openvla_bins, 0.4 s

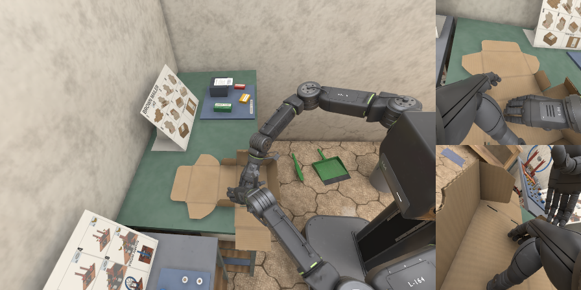R 145 175 937, 3 65 76, -45 69 -57, 81, tips 12 -8 104, 18 86 105, 3 86 105, -11 86 103, -23 85 87. L 111 155 827, 40 -16 90, 86 -27 -43, 81, tips 13 31 89, 18 -110 89, 3 -111 91, -12 -111 87, -26 -105 70. Base. Camera 844, -10 -66 -75

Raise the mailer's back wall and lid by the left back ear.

128 128 128 128 128 128 209 128 128 128 128 128 128 128 128 128 128 128 128 128 128 128 155 131 129 131 90 160 255 128 128 128 128 128 128 128 128 128 130 128 129 128 128 128 128 128 128
